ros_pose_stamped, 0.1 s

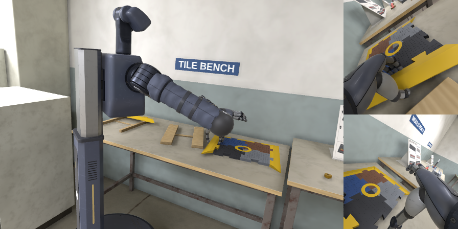R 573 -201 184, 49 3 -87, 77 -48 42, 96, tips 15 -36 106, 22 130 107, 4 130 108, -12 131 104, -31 125 83. L 632 -33 25, -1 -20 -98, -59 79 -15, 50, tips 15 -13 124, 21 -78 125, 4 -79 124, -13 -79 122, -28 -77 109. Base. Camera -328 -1078 530, 51 83 -24, 86 -51 6
right_pose: {position: {x: 0.5728, y: -0.2011, z: 0.1844}, orientation: {x: 0.830, y: 0.496, z: 0.227, w: 0.117}}
right_gripper: {position: 0.0960}
right_thumb: {thumb_x: 0.0153, thumb_y: -0.0365, thumb_z: 0.1064}
right_index: {index_x: 0.0215, index_y: 0.1297, index_z: 0.1071}
right_middle: {middle_x: 0.0042, middle_y: 0.1300, middle_z: 0.1085}
right_ring: {ring_x: -0.0123, ring_y: 0.1310, ring_z: 0.1041}
right_little: {little_x: -0.0306, little_y: 0.1250, little_z: 0.0834}
left_pose: {position: {x: 0.6323, y: -0.0333, z: 0.0247}, orientation: {x: 0.311, y: -0.945, z: 0.092, w: 0.036}}
left_gripper: {position: 0.0501}
left_thumb: {thumb_x: 0.0148, thumb_y: -0.0133, thumb_z: 0.1240}
left_index: {index_x: 0.0208, index_y: -0.0784, index_z: 0.1252}
left_middle: {middle_x: 0.0045, middle_y: -0.0785, middle_z: 0.1245}
left_ring: {ring_x: -0.0126, ring_y: -0.0790, ring_z: 0.1215}
left_little: {little_x: -0.0279, little_y: -0.0774, little_z: 0.1092}
base: {forward: 0.0000, left: 0.0000, turn_left: 0.000}

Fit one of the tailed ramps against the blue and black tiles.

right_pose: {position: {x: 0.5732, y: -0.2010, z: 0.1842}, orientation: {x: 0.830, y: 0.496, z: 0.227, w: 0.117}}
right_thumb: {thumb_x: 0.0154, thumb_y: -0.0364, thumb_z: 0.1065}
right_index: {index_x: 0.0214, index_y: 0.1302, index_z: 0.1066}
right_middle: {middle_x: 0.0043, middle_y: 0.1305, middle_z: 0.1080}
right_ring: {ring_x: -0.0124, ring_y: 0.1310, ring_z: 0.1041}
right_little: {little_x: -0.0306, little_y: 0.1252, little_z: 0.0832}
left_pose: {position: {x: 0.6317, y: -0.0327, z: 0.0225}, orientation: {x: 0.312, y: -0.945, z: 0.091, w: 0.036}}
left_gripper: {position: 0.0353}
left_thumb: {thumb_x: 0.0153, thumb_y: -0.0360, thumb_z: 0.1200}
left_index: {index_x: 0.0211, index_y: -0.0677, index_z: 0.1243}
left_middle: {middle_x: 0.0041, middle_y: -0.0724, middle_z: 0.1240}
left_ring: {ring_x: -0.0125, ring_y: -0.0765, ring_z: 0.1213}
left_little: {little_x: -0.0278, little_y: -0.0781, little_z: 0.1092}
